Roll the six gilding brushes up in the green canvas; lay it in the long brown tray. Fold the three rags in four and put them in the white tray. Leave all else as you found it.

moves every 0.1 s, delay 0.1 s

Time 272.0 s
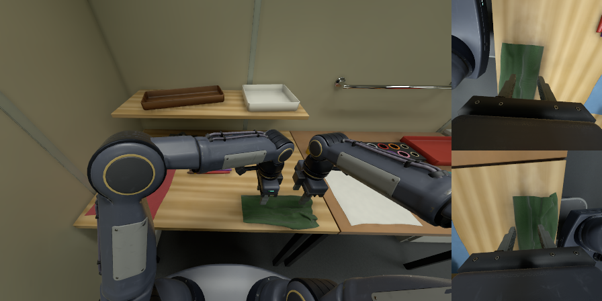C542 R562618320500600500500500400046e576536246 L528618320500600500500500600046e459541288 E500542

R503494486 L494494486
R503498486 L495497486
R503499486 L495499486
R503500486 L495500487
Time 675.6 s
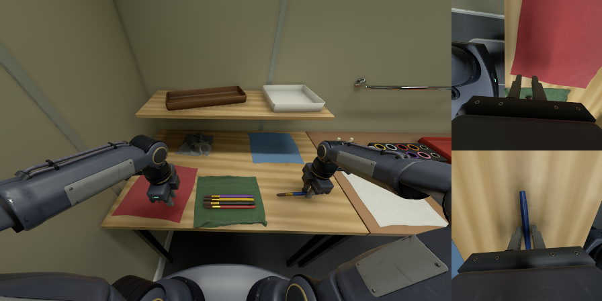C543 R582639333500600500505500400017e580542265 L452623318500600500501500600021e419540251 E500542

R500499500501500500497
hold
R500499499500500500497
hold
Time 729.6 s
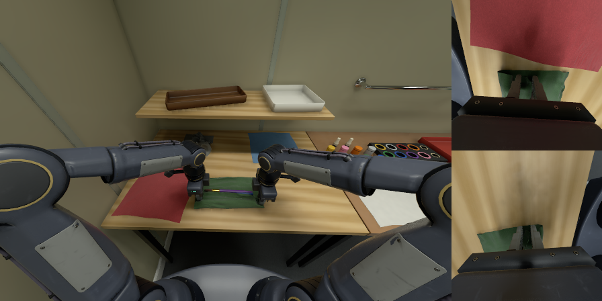C543 R534638326500600500499500400016e574541270 L474639332500600500501500600022e429543280 E500542

hold
R500500500500500500497 L500500499500500500497
hold
R500499499500500500497 L500500499500500500497
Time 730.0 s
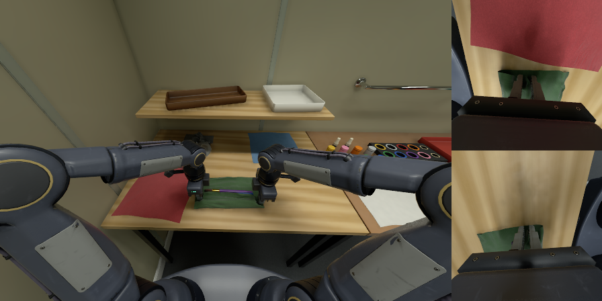C543 R534638326500600500499500400010e574541271 L474639332500600500501500600016e429543280 E500542

hold
R500499499500500500497 L500499500500500500497
hold
L500499499500500500497
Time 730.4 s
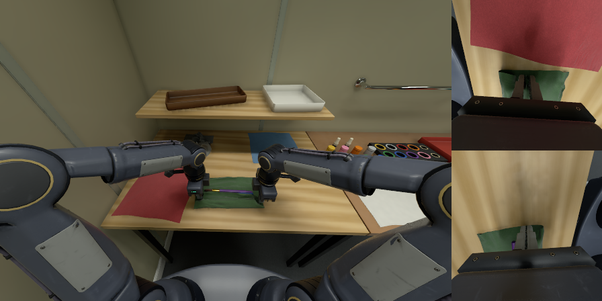C543 R534638326500600500499500400001e574541271 L474639332500600500501500600011e429543280 E500542

hold
L500500499500500500497
R500500499501500500507
hold
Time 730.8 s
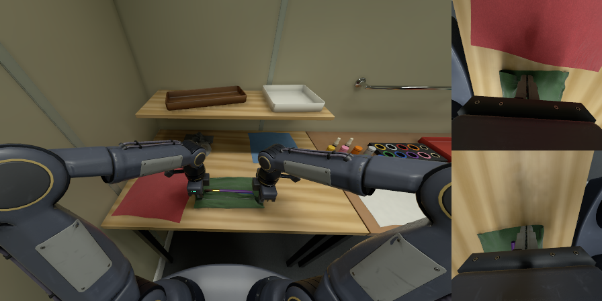C543 R534638326500600500499500400001e574541271 L474639332500600500501500600002e429543280 E500542

hold
hold
L500499499501500500507
hold
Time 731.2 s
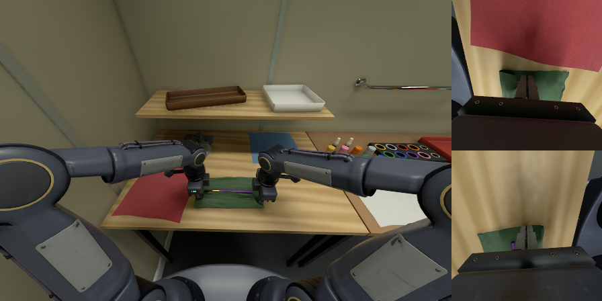C543 R534638326500600500499500400001e574541270 L474639332500600500501500600002e429543280 E500542

hold
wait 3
R500498499500500500506 L499499499500500500506
R500497499 L499497499
R500495499 L499494499
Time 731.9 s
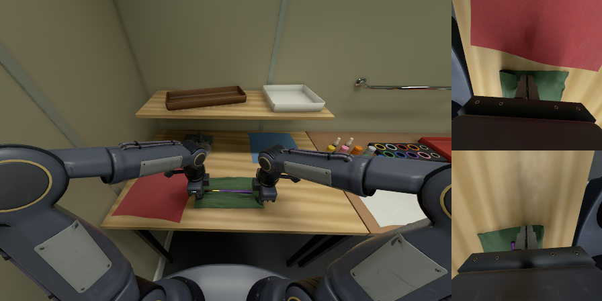C543 R534638326500600500499500400001e574541270 L473639332500600500501500600002e429542279 E500542

R500494499 L500493499
R500492498 L500491498
R500492498 L499490497
R501491497 L499489496
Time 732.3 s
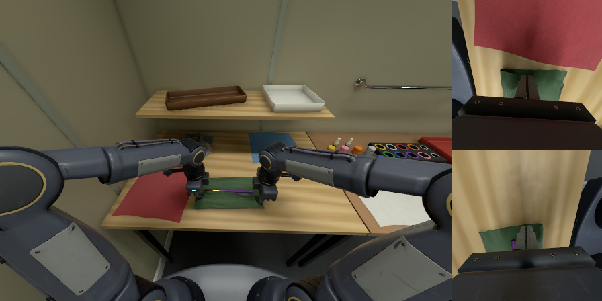C543 R534635326500600500499500400001e574541268 L473636332500600500501500600002e428542277 E500542

R501490497 L499489496
R501489497 L499487495
R501489496 L499486493
R501489495 L499487492
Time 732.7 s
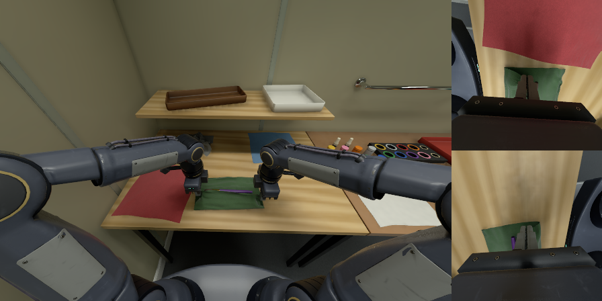C543 R534631325500600500499500400001e575540265 L473631330500600500501500600002e427541273 E500542

R501490494 L499488492
R501491494 L499489491
R501492493 L499490490
R500493492 L499492488
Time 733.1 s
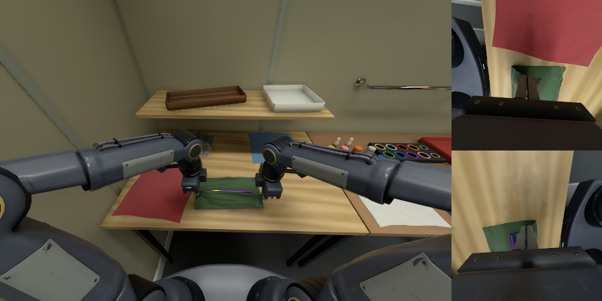C543 R535628323500600500499500400001e575540262 L472626327500600500501500600002e426540270 E500542

R500494491 L499492487
R500495491 L500494486
R501496490 L500496486
R501498490 L500498486
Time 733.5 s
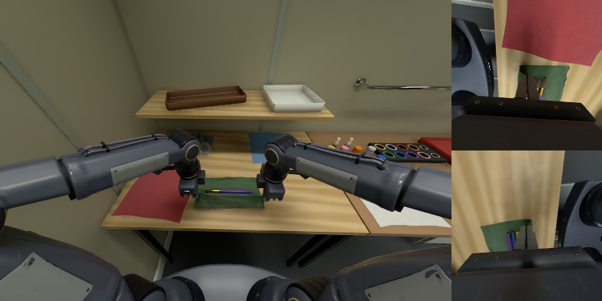C543 R535625320499600500499500400001e576540259 L472623322500600500501500600002e424540265 E500542

R500499491 L500499487
R500500491 L499500487
R500501492 L499501489
R500501493 L500501490
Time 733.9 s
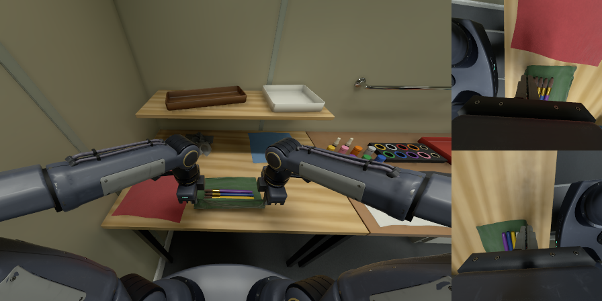C543 R535625316500600500499500400001e577540255 L472623316500600500501500600002e422540260 E500542

R500501494 L500501492
R500501495 L500501494
L500501496
hold
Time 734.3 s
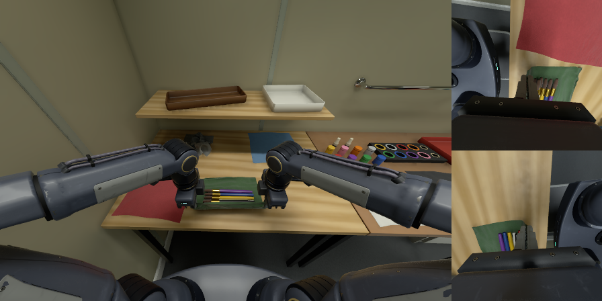C543 R535626314500600500499500400001e577540254 L472624313500600500501500600002e422540259 E500542

R500499499
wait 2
R500500497498500500500 L500500497498500500500
R500501495496500500500 L500501495496500500500
R501503493494500499500 L499503492494500500500
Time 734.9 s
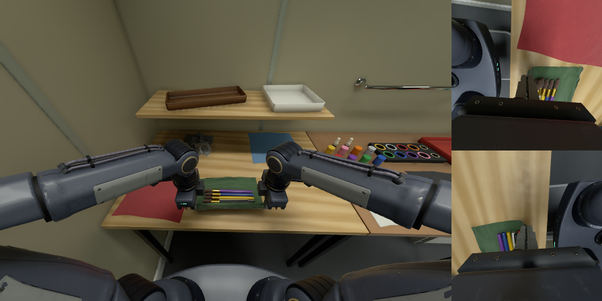C543 R535626313499600498499498400001e577540254 L472624313500600498501502600002e422540259 E500542

R501504492493500500500 L499504489493500500500
R500504491491500500500 L500506488492500500500
R500505491491500500500 L499507489491500500500
R501506491491500500500 L499507490491500500500
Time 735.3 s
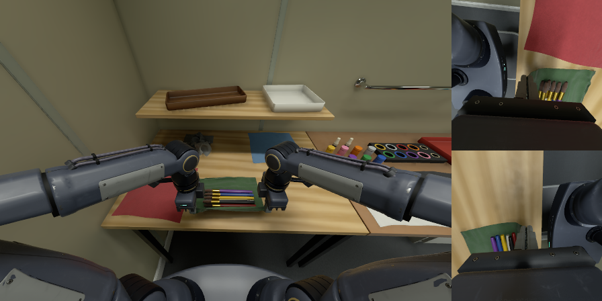C543 R535627310500599487499487401001e576540259 L472626308500599488501512599002e423540262 E500542

R501506492491500500500 L499507491491500500500
R500507492491500500500 L500508491491500500500
R500507493492500500500 L499509492492500500500
R501507494492500500500 L499510492492500500500
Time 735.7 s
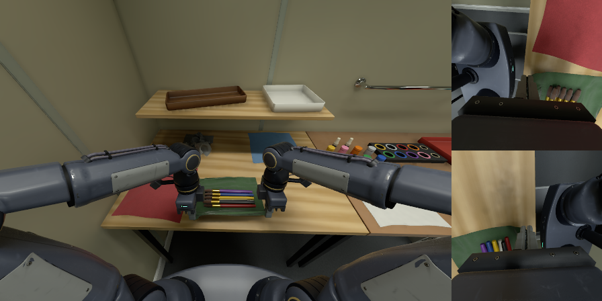C543 R535631307499597474499474403001e575540264 L472630305500597475501525597002e425540268 E500542

R501507495492500500500 L500509493491500500500
R500508495493500500500 L500508495492500500500
R500508495493500499500 L499508496493500500500
R500507495493500499500 L499508496494500500500
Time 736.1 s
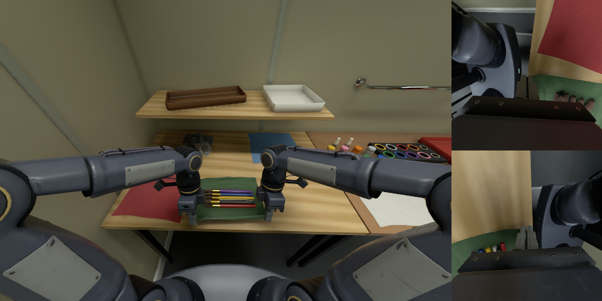C543 R535634305499593463499463407001e574541271 L472634303500593463501537593002e426541274 E500542

R500506497494500500500 L500507497494500500500
R500505498495500500500 L500506497495500500500
R501504498496500500500 L500504498496500500500
R500503498497500500500 L500503498497500501500
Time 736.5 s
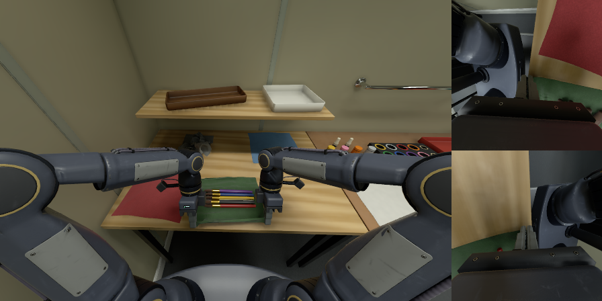C543 R535637304500589455499455411001e573543276 L472637302500589455501545589002e428543279 E500542

R500501499
R500500499499500500500 L499500499499500500500
hold
hold
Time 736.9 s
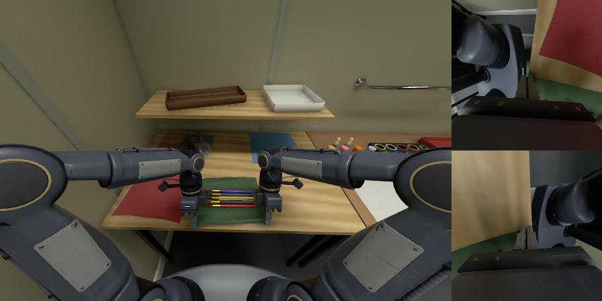C543 R535637304499588453499453412001e573543277 L472637301500588453501547588002e428543280 E500542

hold
L500500499500500500514
hold
hold
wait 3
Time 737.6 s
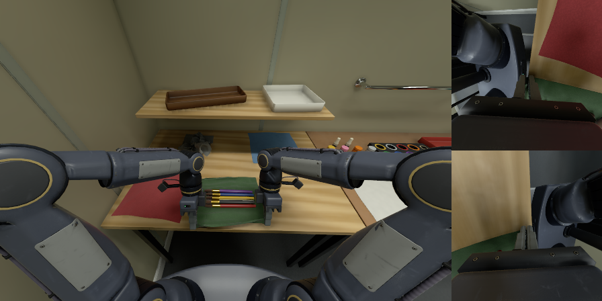C543 R535637304499588453499453412001e573543277 L472637301500588453501547588014e428543280 E500542

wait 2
L500499500
L500498500
L500496500
L500493501
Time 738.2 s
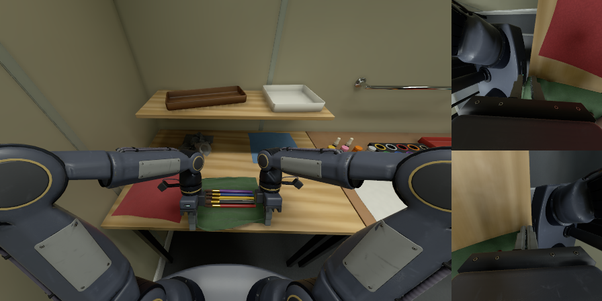C543 R535637304499588453499453412001e573543277 L472637302500588453501547588016e428543280 E500542

L500491503
L500490504
L500492504
hold
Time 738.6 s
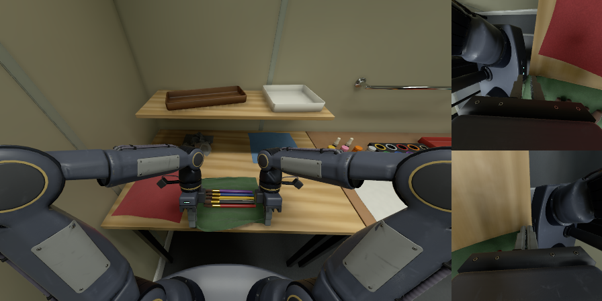C543 R535637304499588453499453412001e573543277 L472633303500588453501547588016e428543279 E500542

hold
hold
L500495503503500500514
L500491508506500500500
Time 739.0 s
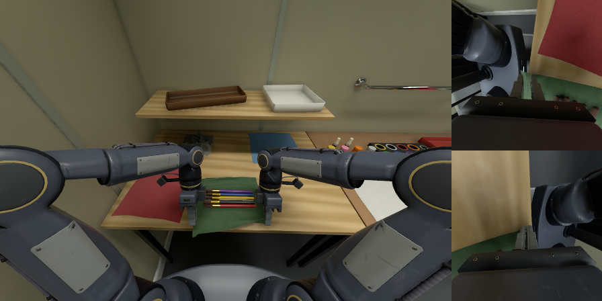C543 R535637304499588453499453412001e573543277 L472633304500588453501547588016e427542279 E500542

L500489515509500500500
L499489519511500500500
L499491522512500500500
L500494523511500500500
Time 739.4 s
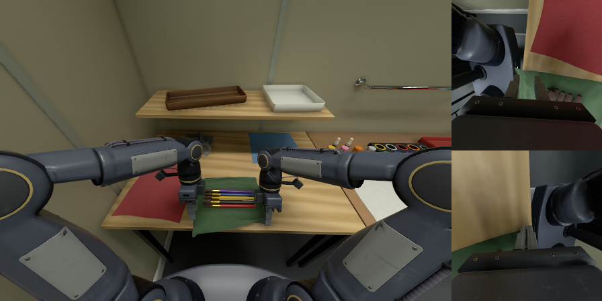C543 R535637304499588453499453412001e573543277 L471628311500594466501534594030e427541275 E500542

L500497525511500500500
L500500526511500500500
L500502527510500500500
L500503528510500500500
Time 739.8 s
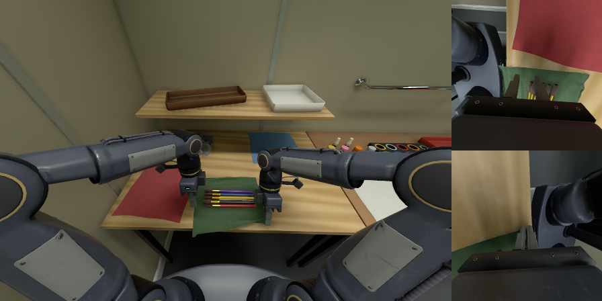C543 R535637304499588453499453412001e573543277 L472628322500598481501519598030e427542276 E500542

L501503527511500500500
L501503523510500500500
L501503519509500500500
L501504515507500500500
